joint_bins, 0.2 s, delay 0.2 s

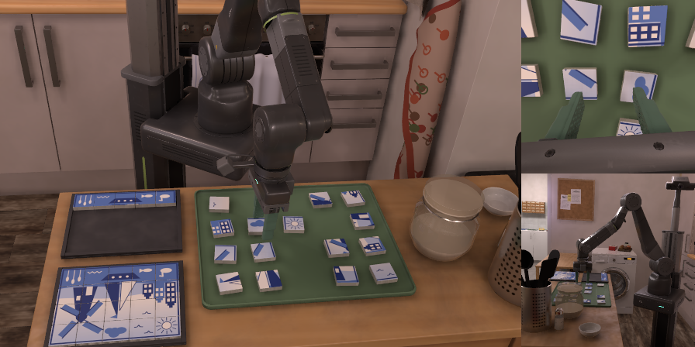R joints 45 38 90 -4 53 -84, 346 -394 55, -5 -3 -100, -66 75 1, 54. Torso joints 490. Base. Camera 659 -1194 825, -30 74 -60, 91 41 6

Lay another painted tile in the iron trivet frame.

118 142 102 131 140 61 125 128 128 128 128
